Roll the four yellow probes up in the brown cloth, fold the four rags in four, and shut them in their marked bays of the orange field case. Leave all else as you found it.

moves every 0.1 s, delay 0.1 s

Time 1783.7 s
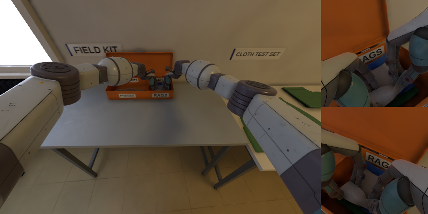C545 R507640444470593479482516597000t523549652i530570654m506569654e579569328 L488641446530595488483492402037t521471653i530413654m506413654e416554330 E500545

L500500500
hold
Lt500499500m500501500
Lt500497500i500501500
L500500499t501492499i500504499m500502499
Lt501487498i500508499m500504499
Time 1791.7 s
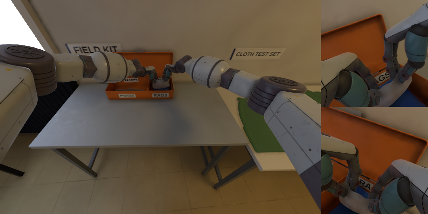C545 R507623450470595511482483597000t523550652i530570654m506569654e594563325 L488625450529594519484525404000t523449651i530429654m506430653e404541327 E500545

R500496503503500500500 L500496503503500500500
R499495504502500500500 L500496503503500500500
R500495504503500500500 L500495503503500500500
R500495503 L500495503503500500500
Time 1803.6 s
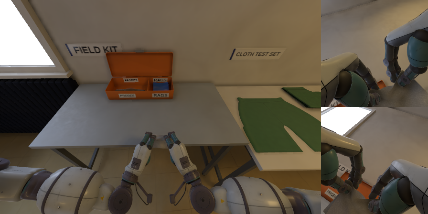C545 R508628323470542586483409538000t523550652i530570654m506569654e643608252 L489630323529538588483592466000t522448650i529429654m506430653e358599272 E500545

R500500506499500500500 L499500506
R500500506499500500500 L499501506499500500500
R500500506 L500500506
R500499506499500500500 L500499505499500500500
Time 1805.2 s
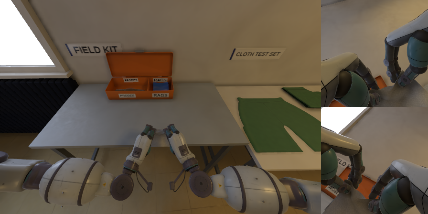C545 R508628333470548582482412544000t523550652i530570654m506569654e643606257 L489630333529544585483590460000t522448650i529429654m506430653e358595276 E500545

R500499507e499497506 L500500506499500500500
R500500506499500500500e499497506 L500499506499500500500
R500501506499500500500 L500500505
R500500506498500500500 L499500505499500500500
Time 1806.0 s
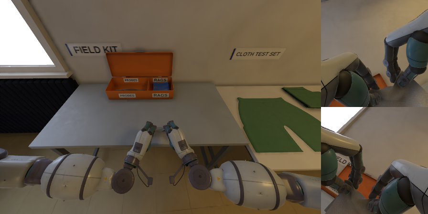C545 R508628337469550581482413547000t523550652i530570654m506569654e643604260 L489630336529546584483589458000t522448650i529429654m506430653e358594277 E500545

hold
hold
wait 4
R500501500 L500500500499500500500
R500502500499501500500 L500502500
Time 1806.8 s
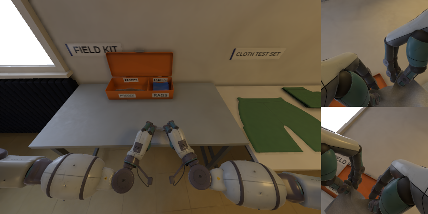C545 R508628337469550581482413547000t523550652i530570654m506569654e643604260 L489630336529546584483589458000t522448650i529429654m506430653e358594277 E500545

R500504500 L500503500499500500500
R500505501498500500500 L500505500499500500500
R500506501 L500505500498500500500
R501505500498500499500 L500506500498500500500
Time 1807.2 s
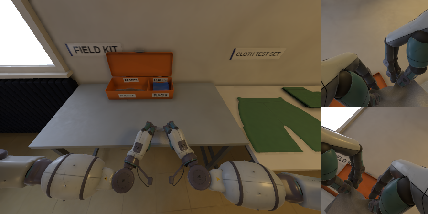C545 R508630337470551580483414548000t523550652i530570654m506569654e642605260 L489631336529547583483588456000t522448650i529429654m506430653e358594276 E500545

R500506499 L500506500498500500500
R500505500498500500500 L500506500498500500500
R500506500498500500500 L500505499498500500500
R500505499498500500500 L500505498498500500500e501499502
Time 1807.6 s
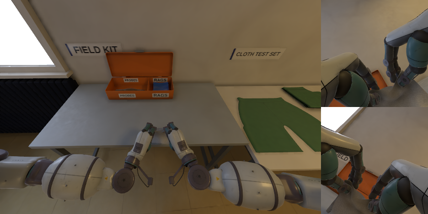C545 R508632337470554579482416551000t523550652i530570654m506569654e642605259 L489634336529550582483587453000t522448650i529429653m506430653e358595276 E500545

R500506498498500500500 L500505498498500500500
R500505497498501500500 L500505498498500500500
R500505497498501500500 L500506497
R500505497498500500500 L500505497499500500500
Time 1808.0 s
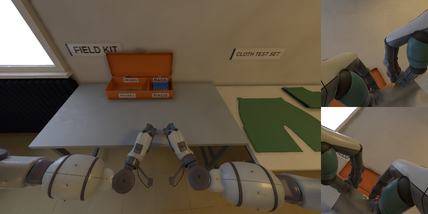C545 R508634336470555578483417553000t523550652i530570654m506569654e642606259 L489636336529552581483586451000t522448650i529429653m506430653e359595276 E500545

R500506498e501498501 L500505497498500500500
R501505498499500500500 L500505497
R500505497499500500500 L500505497498500500500
R500506496498500500500 L500505497
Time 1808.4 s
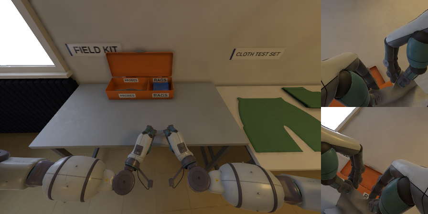C545 R508637335470557577483418554000t523550652i530570654m506569654e642606259 L489638335529553580483585450000t522448650i529429653m506430653e359596276 E500545

R500505497 L500504497499500500500
R500504497499500500500 L500505496499500500500
R500505496499500500500 L500505496
R500505496 L500504496
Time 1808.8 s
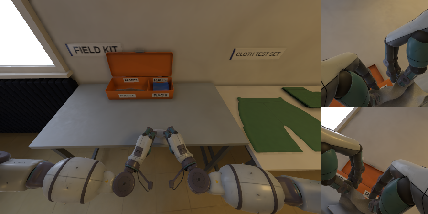C545 R508639334470558576483419556000t523550652i530570654m506569654e642606258 L489641333529555579483584448000t522448650i529429653m506430653e359596275 E500545

R500504496 L500504496
R500504496 L500504496499500500500
R500505496499500500500 L500505496
R500505496 L500504496
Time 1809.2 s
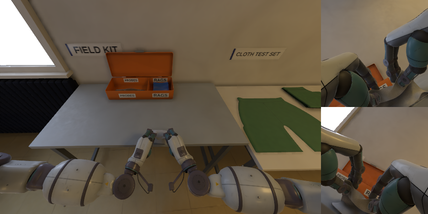C545 R508641332470559575483419556000t523550652i530570654m506569654e642607257 L489642332529555578483583447000t522448651i529429653m506430653e359598275 E500545

R500504496 L500504496e501500501
R500504496 L500504496
R501504496 L500504496
R501505496 L500505496499500500500
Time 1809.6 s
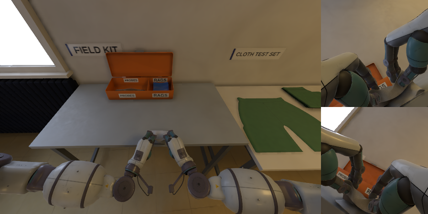C545 R508642331470559575483420557000t523550652i530570654m506569654e642608256 L489644330529555578483583447000t522448650i529429653m506430653e359598275 E500545

R500504496 L500504496
R500504496 L500504496
R500504496 L500504495
R500504496 L500503495
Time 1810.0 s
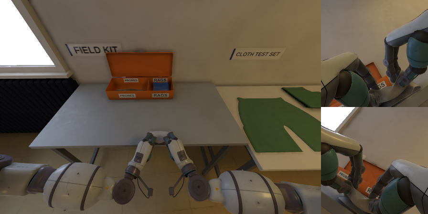C545 R508644329470559575483420557000t523550652i530570654m506569654e642609255 L489646328529556578483583447000t522448651i529429653m506430653e360599274 E500545

R500504495 L500504495
R500504495e500500501 L500504495
R500504495 L500504495
R500503497 L499503496
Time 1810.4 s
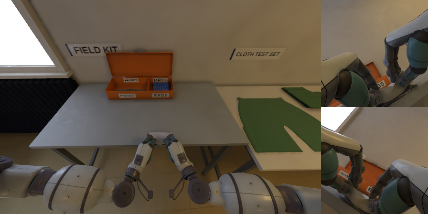C545 R508646327470559575483420557000t523550652i530570654m506569654e642609254 L489648326529556578483583447000t522448651i529429653m506430653e360600273 E500545

R500503497 L499503497
hold
R500501499
hold
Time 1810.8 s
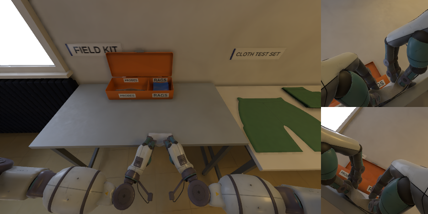C545 R508647326470559575483420557000t523550652i530570654m506569654e641609254 L489649325529556578483583447000t522448651i529429653m506430653e360601272 E500545

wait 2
R500499501 L500499501
R500497503 L500497503
R500496504499500500500 L500496504
R500496504 L500496504
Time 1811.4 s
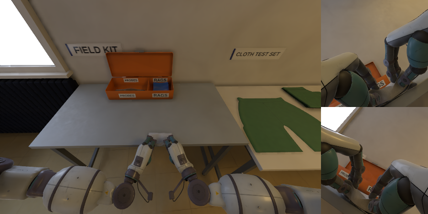C545 R508646326470559575483420557000t523550652i530570654m506569654e641609254 L489648326529556578483583447000t522448651i529429653m506430653e360601272 E500545

R500496504 L500496504
R500496505 L500496505e500496505
R500496505 L500496505
R500496505 L501496505
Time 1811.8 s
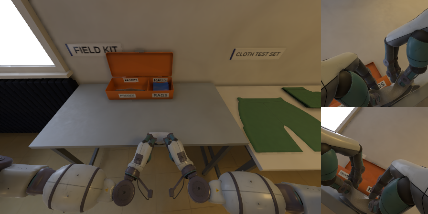C545 R508644328470560574483420558000t523550652i530570654m506569654e642608255 L489646328529556578483583447000t522448651i529429653m506430653e360599274 E500545

R500495505 L500496504
R500495504 L500495504
R500496504 L500496504501500500500
R500496504 L500496504
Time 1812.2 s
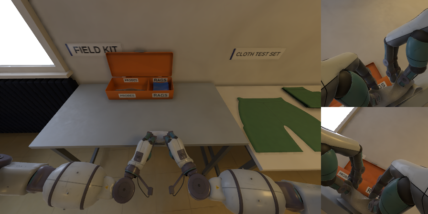C545 R508643330470560574483420558000t523550652i530570654m506569654e642608256 L489644329529556578483583447000t522448651i529429653m506430653e359598274 E500545

R500496504 L500496504
R500495504 L500495505
R500496504501500500500 L500495504
R501496504 L500496504
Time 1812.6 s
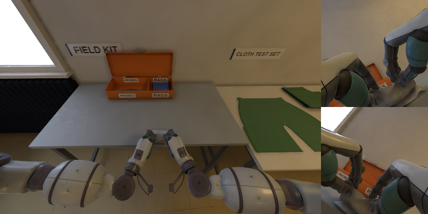C545 R508641331470560574483420558000t523550652i530570654m506569654e642607257 L489643331529555578483583447000t522448651i529429653m506430653e359598275 E500545

R500496504 L500496504
R500495505 L500496504
R500495505 L500495503501500500500
R500495504 L500496504
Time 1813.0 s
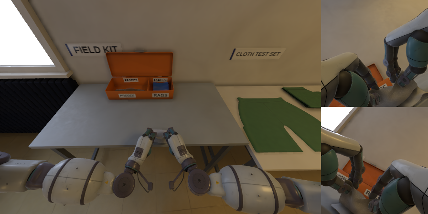C545 R508639333470559575483420557000t523550652i530570654m506569654e642607258 L489641333529555578483584448000t522448651i529429653m506430653e359597275 E500545

R500496504e500496505 L500496504e500495504
R500496504 L500495504
R500496505501500500500 L500495504
R500496504 L500496504
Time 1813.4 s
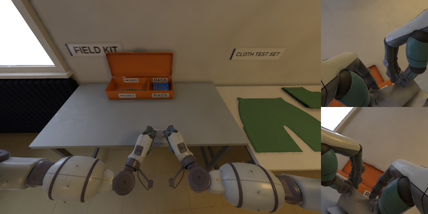C545 R508638335470559575483420557000t523550652i530570654m506569654e642606259 L489639335529555579483584448000t522448651i529429653m506430653e359596276 E500545

R500495504 L500495504
R500495503 L500495503501500500500
R500495504 L500496503
R500495504 L500495504
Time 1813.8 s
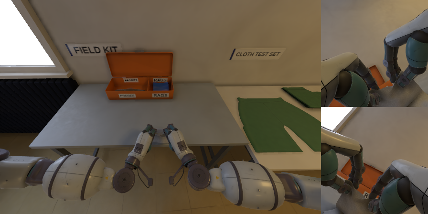C545 R508636336470559575483419556000t523550652i530570654m506569654e642605260 L489637336529554579483584449000t522448651i529429653m506430653e359595277 E500545

R500495504 L500495504
R500496503 L499495504
R500495503501500500500 L499495503
R500495503 L500494503
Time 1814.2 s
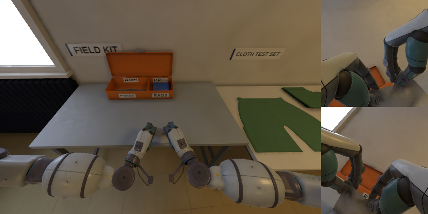C545 R508634338470559575483419556000t523550652i530570654m506569654e642604261 L489635338529554579483584449000t522448651i529429653m506430653e358594277 E500545

R500495504 L500495503
R500495504 L500495504501500500500
R500495504 L500495503
R500495503 L500495503
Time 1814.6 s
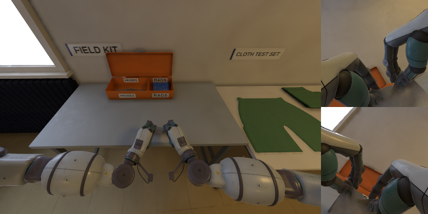C545 R508632339470558576483419555000t523550652i530570654m506569654e642604261 L489633339529553579483584449000t522448650i529429653m506430653e358593277 E500545

R500495503 L500495503e500495504
R500495503 L500495503
R500495504501500500500 L500495503
R500495504 L500496504
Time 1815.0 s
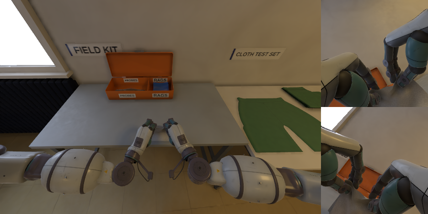C545 R508630341470558576483419555000t523550652i530570654m506569654e642603262 L489631340529553580483585449000t522448650i529429653m506430653e358591278 E500545

R500495504e501496505 L500495504
R500495504 L500495504
R500496504 L500495504
R500495504 L500495504501500500500
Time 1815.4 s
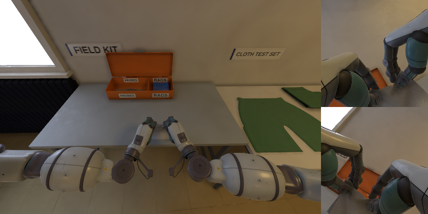C545 R508627342470558576483418555000t523550652i530570654m506569654e642602263 L489629342529553580483585449000t522448650i529429653m506430653e358590279 E500545

R500495504 L500495504
R500496504 L500496504
R500496504 L500496504
R500496505 L500496504
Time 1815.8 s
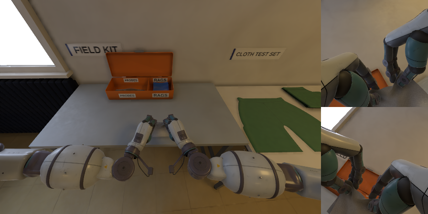C545 R508626344470557576483418555000t523550652i530570654m506569654e642601264 L489627344529553580483585450000t522448650i529429653m506430653e358590279 E500545

R500496505 L500496505
R500497505 L500496505
R500497504 L500496505
R500496505 L500496504
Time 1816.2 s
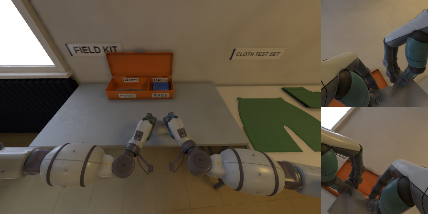C545 R508624346470558576483418555000t523550652i530570654m506569654e642601265 L489626346529553580483585450000t522448650i529429653m506430653e358589280 E500545

R500496505 L499496504e500495504
R500496505 L499496504
R500496505 L500496505
R500496505 L500496505
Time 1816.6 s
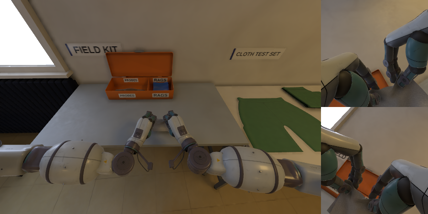C545 R508622348470558576483418555000t523550652i530570654m506569654e642600266 L489624347529553580483585450000t522448650i529429653m506430653e357587281 E500545

R500496504 L500496505
R500497504e500495504 L500497505
R500496505 L500496505
R500496505 L500496504
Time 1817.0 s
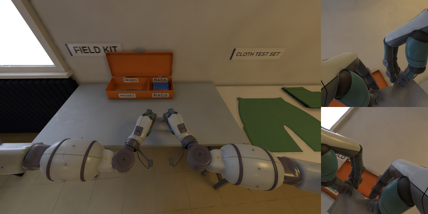C545 R508621350470558576483418555000t523550652i530570654m506569654e642599267 L489623350529553580483585450000t522448650i529429653m506430653e357586282 E500545

R500497505 L500497503
L500498502
hold
R501500500
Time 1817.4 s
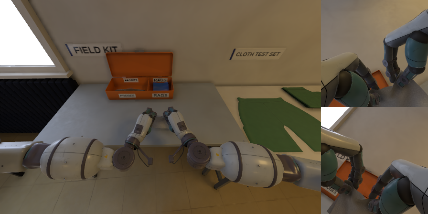C545 R508620351470558576483418555000t523550652i530570654m506569654e642598269 L489622351529553580483585450000t522448650i529429653m506430653e357586282 E500545

hold
hold
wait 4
R500500498501500500500 L500500498
R500500495 L500500496501500500500
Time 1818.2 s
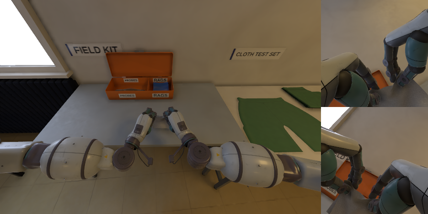C545 R508620351470557576483418555000t523550652i530570654m506569654e642598268 L489622351529553580483585450000t522448650i529429653m506430653e357586282 E500545

R500500493502500500500 L500500494
R500500494 L500500493502500500500
R500501494 L500500494
R500500494501500500500 L500500494
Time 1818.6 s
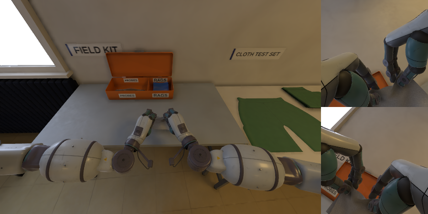C545 R508620349470556577483417553000t523550652i530570654m506569654e642599267 L489622348529551581483586452000t522448650i529429653m506430653e357587281 E500545

R500500493502500500500 L500499494501500500500
R500500493502500500500 L500500494502500500500
R500500494502500500500 L500501494
R500500495 L500501494502500500500e499501500
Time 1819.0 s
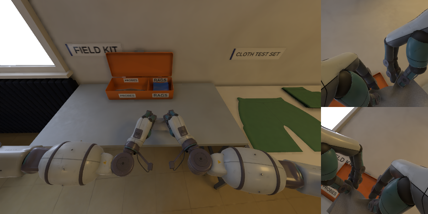C545 R508620346470554578483416551000t523550652i530570654m506569654e643600265 L489622346529550582483587453000t522448650i529429653m506430653e357588280 E500545

R500501494501500500500 L500500494
R500501494502500500500e500500500 L500500494501500500500
R500501494 L500500494501500500500
R500500494502500500500 L500501493502500500500
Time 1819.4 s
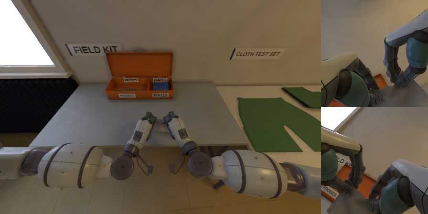C545 R508620344470552580483415549000t523550652i530570654m506569654e643600264 L489622343529548583483588455000t522448650i529429653m506430653e357588280 E500545

R499501494 L500501494
R500501494501500500500 L500500494
R500500494501500500500 L500499494501500500500
R500500494502500500500 L500500493502500500500
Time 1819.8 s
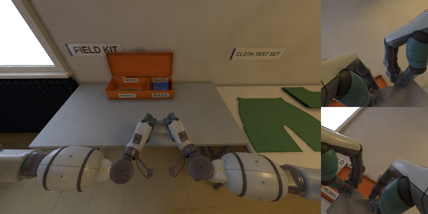C545 R508620341470551581483414548000t523550652i530570654m506569654e643601263 L489622341529547583483588456000t522448650i529429653m506430653e357589279 E500545

R500500494 L500501494
R500500494502500500500 L500501494502500500500
R500500494 L500500494
R500501493501500500500 L500500494e500500500
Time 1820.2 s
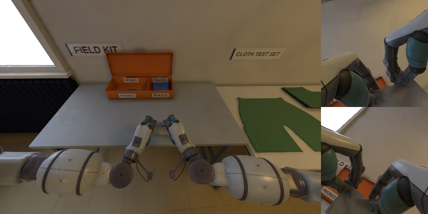C545 R508620339470549582483413546000t523550652i530570654m506569654e643602262 L489622338529545585483589458000t522448650i529429653m506430653e357591277 E500545

R500500493502500500500 L500500494502501500500e500499500
R500500494 L500500494
R500500495502500500500 L500501494501500500500
R500501494 L500500494501500500500
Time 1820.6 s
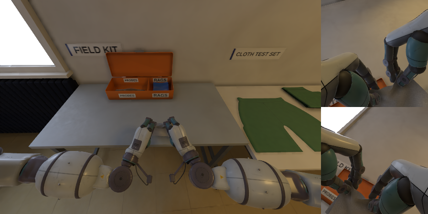C545 R508620336470547583483412544000t523550652i530570654m506569654e643603260 L489622336529543585483590460000t522448650i529429653m506430653e357591277 E500545

R500501494 L500501494501500500500
R500501494501500500500 L499500494501500500500
R500501494 L500500494502500500500
R500501494502500500500 L500501494
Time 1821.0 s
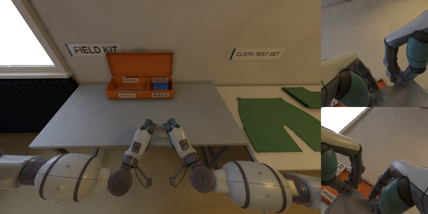C545 R508620334470546583483411543000t523550652i530570654m506569654e644603259 L489622333529542586483591461000t522448650i529429653m506430653e357592276 E500545

R500500494 L500501494
R500501494 L500500494501500500500
R500501494501500500500e500499500 L500500494
R500501494 L500501494501500500500
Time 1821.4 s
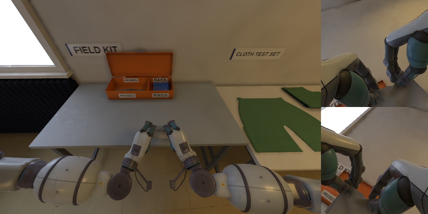C545 R508620331470545584483411541000t523550652i530570654m506569654e644604258 L489622331529541587483591463000t522448650i529429653m506430653e357593275 E500545

R500500494501500499500 L500501494
R500501494 L500501494501500500500
R500501494501500500500 L500500493e501502501
R500501494 L500501493501500500500e501502501
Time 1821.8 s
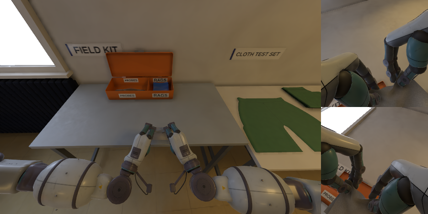C545 R508621329470544585482410540000t523550652i530570654m506569654e644604257 L489622329529540587483592464000t522448650i529429653m506430653e357594274 E500545

R500501493501500500500 L500501494501500500500e501502500
R500500494 L500500495
R500501494501500500500 L500501494501500500500
R500500494 L500501494
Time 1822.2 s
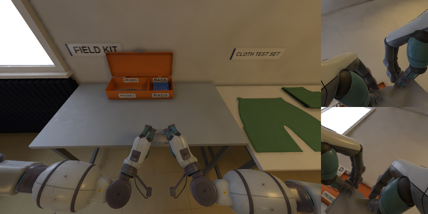C545 R508621326470543585482410539000t523550652i530570654m506569654e644605256 L489622326529539588483592465000t522448650i529429653m506430653e357595274 E500545

R500501494501500500500 L500501494501500500500
R500501494 L500500494
R500501494501500500500 L500501494501500500500
R500501494501500500500 L500502494
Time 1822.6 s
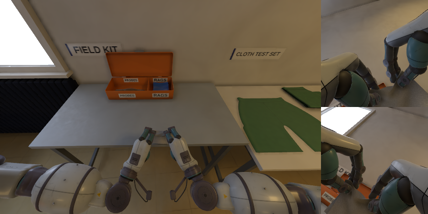C545 R508621324470542586482409538000t523550652i530570654m506569654e644606254 L489623323529538588483592466000t522448650i529429653m506430653e357596273 E500545

R500502495501500500500 L500502494501500500500
R500502495501500500500 L500502494
R500502494501500500500 L500502494501500500500
R500502494501500500500 L500502494501500500500
